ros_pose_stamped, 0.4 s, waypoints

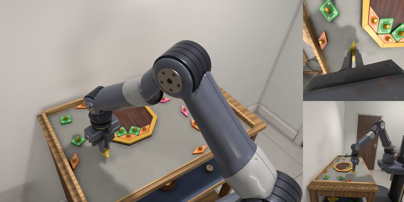R 534 212 61, 0 0 -100, 23 -97 0, 12. Base. Camera -41 414 831, 61 -41 -67, -53 -85 4
pose: {position: {x: 0.5339, y: 0.2119, z: 0.0612}, orientation: {x: 0.993, y: 0.115, z: 0.000, w: 0.001}}
gripper: {position: 0.0122}
base: {forward: 0.0000, left: 0.0000, turn_left: 0.000}

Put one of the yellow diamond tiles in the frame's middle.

pose: {position: {x: 0.5740, y: 0.1478, z: 0.0729}, orientation: {x: 0.999, y: 0.038, z: -0.001, w: 0.000}}
gripper: {position: 0.0077}
base: {forward: 0.0002, left: -0.0001, turn_left: 0.000}
